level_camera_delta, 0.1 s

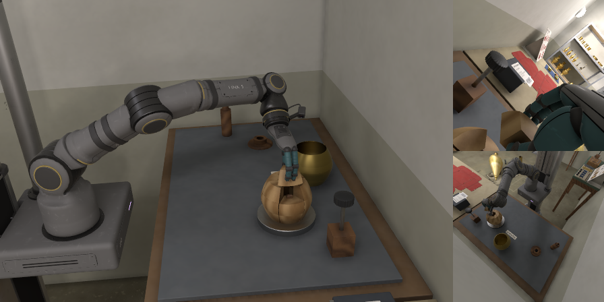R 118 522 879, 2 98 -21, 13 -21 -97, 29, tips 13 18 105, 18 59 105, 3 59 105. Base. Camera 694, -2 46 89, 100 5 0

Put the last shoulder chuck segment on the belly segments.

R505510496501498499485t501515497i500491498m500495499 B500500500
